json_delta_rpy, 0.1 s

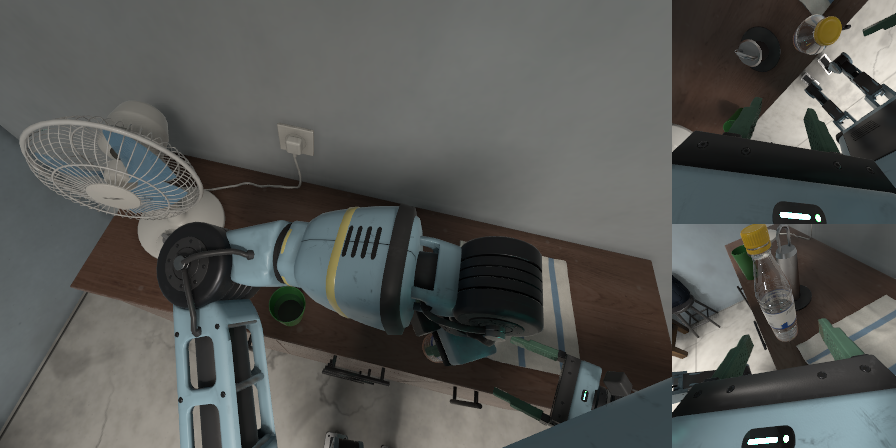R 370 -90 133, 29 83 -47, 95 -32 1, 92. L 377 109 269, -1 0 -100, -88 -47 1, 60. Camera 271 248 745, 44 5 -89, 22 -97 6

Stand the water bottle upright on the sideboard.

{"right": {"position": {"x": 0.1, "y": -1.1, "z": 0.4}}, "left": {"position": {"x": 0.1, "y": -0.1, "z": 0.0}}}
